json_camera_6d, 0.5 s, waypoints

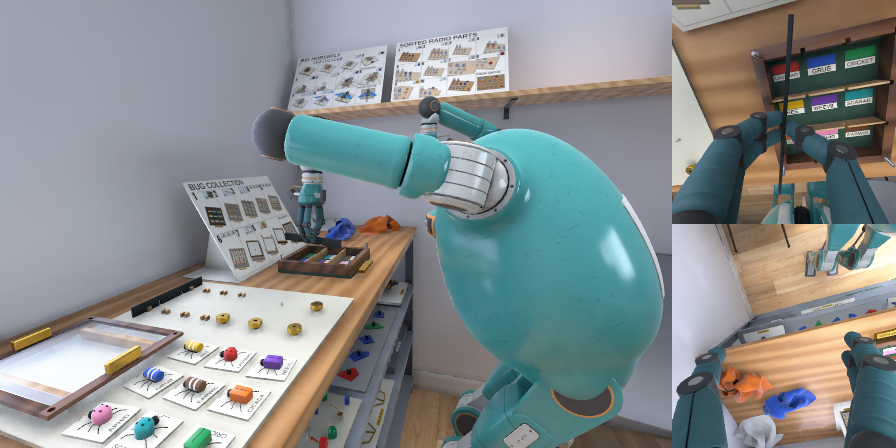R 324 -165 1173, 3 98 17, -52 17 -84, 126, tips 0 -75 146, 12 74 147, -12 74 147. L -68 35 936, -3 99 13, 55 -10 83, 0, tips 0 8 145, 12 -8 146, -12 -8 146. Base. Camera 299, -3 -98 -17
{"right": {"position": [0.324, -0.165, 1.173], "rotation": [0.855, 0.063, -0.514, -0.517, 0.166, -0.840], "gripper": 0.126, "thumb": [0.000, -0.075, 0.146], "index": [0.012, 0.074, 0.147], "middle": [-0.012, 0.074, 0.147]}, "left": {"position": [-0.068, 0.035, 0.936], "rotation": [-0.835, -0.096, 0.542, 0.550, -0.096, 0.830], "gripper": 0.000, "thumb": [0.000, 0.008, 0.145], "index": [0.012, -0.008, 0.146], "middle": [-0.012, -0.008, 0.146]}, "base": [0.000, 0.000, 0.000]}

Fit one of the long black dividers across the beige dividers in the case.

{"right": {"position": [0.324, -0.165, 1.173], "rotation": [0.855, 0.064, -0.514, -0.517, 0.165, -0.840], "gripper": 0.126, "thumb": [0.000, -0.075, 0.146], "index": [0.012, 0.074, 0.147], "middle": [-0.012, 0.074, 0.147]}, "left": {"position": [-0.040, 0.064, 0.971], "rotation": [-0.941, -0.060, 0.333, 0.337, -0.114, 0.934], "gripper": 0.001, "thumb": [0.000, -0.004, 0.139], "index": [0.012, 0.001, 0.143], "middle": [-0.012, 0.001, 0.142]}, "base": [0.000, 0.000, 0.000]}
